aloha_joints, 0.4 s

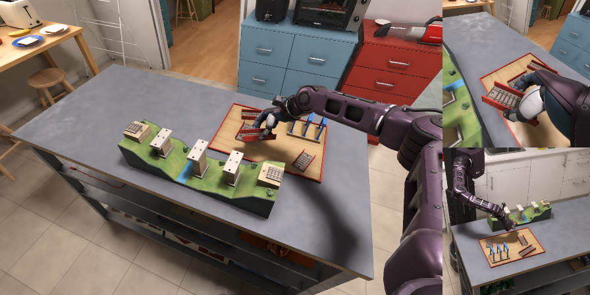R joints 78 55 -94 75 105 -42 28, 574 -239 111, -19 53 -83, 97 -5 -26, 39, tips 13 13 104, 20 65 105, 5 65 105, -8 35 47, -18 35 43. Torso joints 736. Base. Head -12 49. Camera 127 -20 603, 64 -14 -76, -21 -98 0
[1.355, 0.954, -1.648, 1.303, 1.837, -0.735, 0.485, 0.48, 0.013, 0.013, 0.104, 0.020, 0.065, 0.105, 0.005, 0.065, 0.105, -0.008, 0.035, 0.047, -0.018, 0.035, 0.043, 0.736, 0.000, 0.000, 0.000, -0.215, 0.860]

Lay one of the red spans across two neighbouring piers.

[1.625, 0.852, -1.861, 1.649, 1.482, -0.852, 1.389, 0.30, 0.014, 0.032, 0.101, 0.019, 0.055, 0.103, 0.005, 0.056, 0.103, -0.009, 0.036, 0.046, -0.018, 0.035, 0.043, 0.734, 0.000, 0.000, 0.000, -0.216, 0.861]
